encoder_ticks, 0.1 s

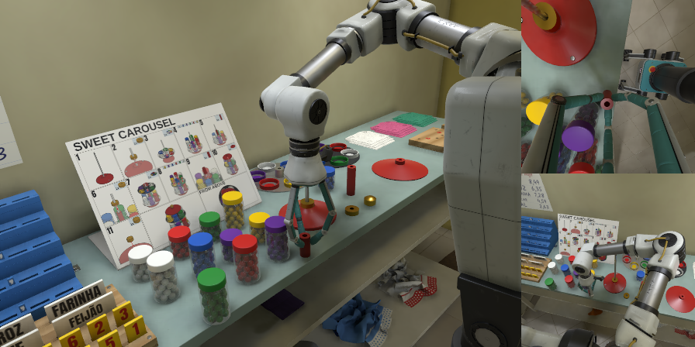R joints 112 23 -115 115 -83 67 113, 384 5 41, 0 0 -100, -91 42 0, 17, tips 0 -16 199, 11 7 199, -14 8 199. Torso joints 287. Base. Camera -92 547 527, 68 -61 -41, -68 -73 -6
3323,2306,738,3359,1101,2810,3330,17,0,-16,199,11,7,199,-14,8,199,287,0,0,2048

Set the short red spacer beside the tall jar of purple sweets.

3323,2306,738,3359,1102,2810,3332,3,0,-12,198,7,5,198,-10,6,198,287,0,0,2048
